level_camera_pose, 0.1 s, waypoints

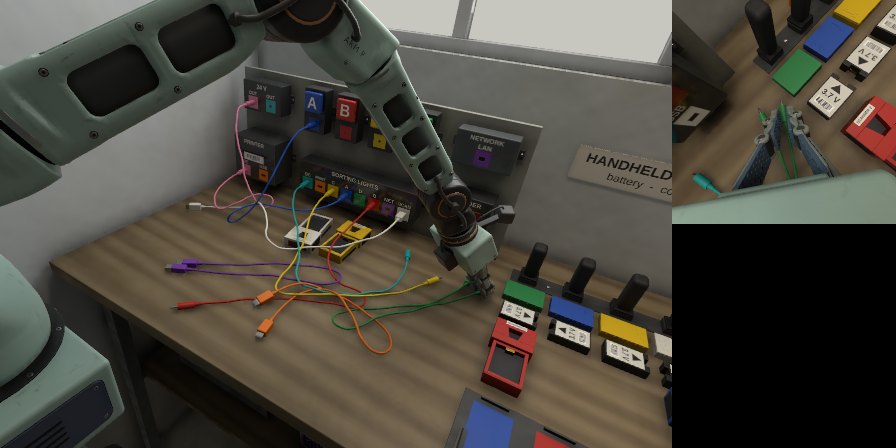R 326 483 602, 52 82 24, 42 0 -91, 11. Base. Camera 1307, 4 52 86, 100 -8 0
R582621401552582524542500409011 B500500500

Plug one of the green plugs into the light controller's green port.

R577607398551582524542501409000
